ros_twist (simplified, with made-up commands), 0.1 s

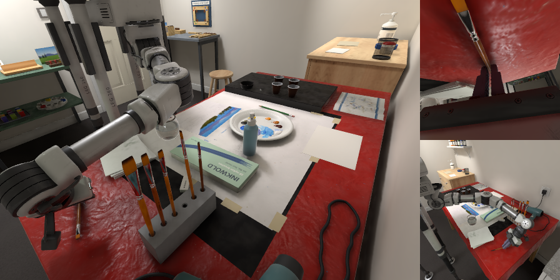R 485 -459 16, -57 24 -78, -39 -92 0, 6. Base. Camera 975 -490 417, -55 62 -56, 77 64 -4

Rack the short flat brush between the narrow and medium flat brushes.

twist: {linear: {x: 0.000, y: 0.000, z: 0.000}, angular: {x: 0.00, y: 0.00, z: 0.00}}
gripper: {position: 0.000}
cmd_vel: {linear: {x: 0.000, y: 0.000}, angular: {z: 0.00}}
